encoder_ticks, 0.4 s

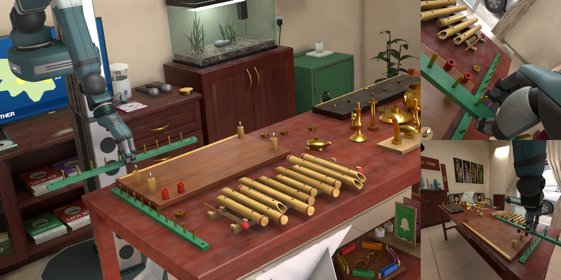R joints -96 57 101 -15 1, -19 580 912, -2 -1 -100, -9 100 0, 17, tips 15 30 124, 24 61 125, 6 62 125. Torso joints 801. Base. Camera 465 2113 1551, -42 -84 -36, -87 48 -10
951,2700,3197,1877,2064,17,15,30,124,24,61,125,6,62,125,801,0,0,2048

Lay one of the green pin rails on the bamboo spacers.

950,2699,3197,1878,2064,2,17,51,117,22,51,121,6,53,122,801,-77,0,2046
